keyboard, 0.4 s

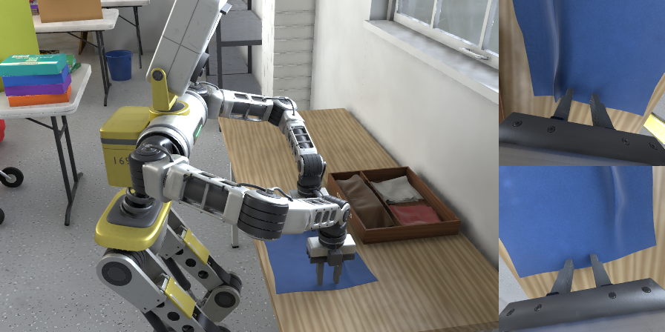R 197 844 981, 0 100 0, 99 0 14, 32. L 166 844 1212, -1 100 0, -99 -1 -14, 32. Base. Camera 866, 0 47 89, 100 0 0

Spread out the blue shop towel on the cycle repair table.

R> f9 L> f8
